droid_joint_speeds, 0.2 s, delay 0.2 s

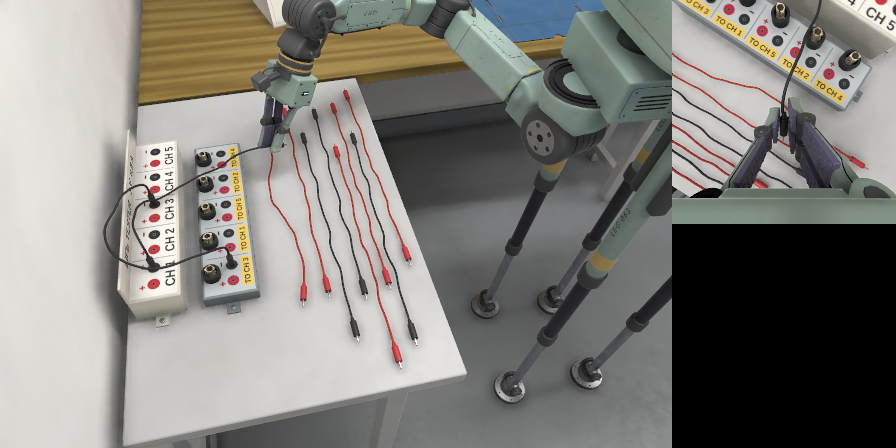R joints 69 99 -70 102 -76 81 0, 764 -73 92, 35 26 -90, 61 -79 1, 10. Torso joints 570. Base. Camera 728 667 772, -7 -61 -79, -99 12 0

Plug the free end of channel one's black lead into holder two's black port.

[-0.22, 0.14, -0.23, 0.58, -1.07, -0.55, 1.68, 0.94, -0.005, 0.000, 0.000, 0.00]
